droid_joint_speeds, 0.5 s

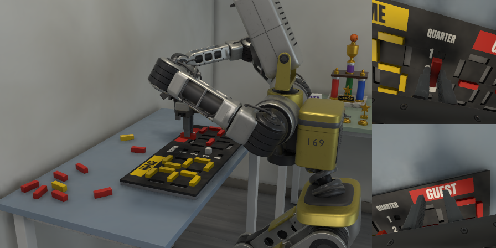R joints 122 41 -120 93 -66 81 44, 475 -217 101, 0 0 -100, -1 -100 0, 33. L joints 116 1 -104 89 -63 78 82, 377 -67 93, -1 0 -100, 1 -100 0, 15. Torso joints 233. Base. Camera -180 1239 592, 38 -87 -31, -92 -40 0

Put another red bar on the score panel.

[-0.08, 0.01, 0.01, -0.36, -0.01, 0.08, -0.33, 0.70, -0.15, -0.43, -0.03, -0.41, -0.03, -0.03, 0.00, 1.00, 0.000, 0.000, 0.000, 0.000]
